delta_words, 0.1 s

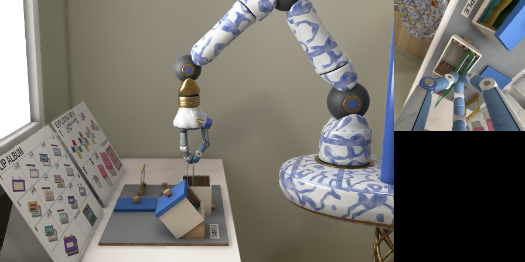R -12 367 1367, 5 100 3, -100 5 -4, 0, tips 0 -9 147, 5 4 146, -6 3 146. Base. Camera 528, 0 21 98, 100 -1 0

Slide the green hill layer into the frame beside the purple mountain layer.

R right 1 down 7 away 3 tipnear 2 open 8t499516491i482488487m516488488 B500500500
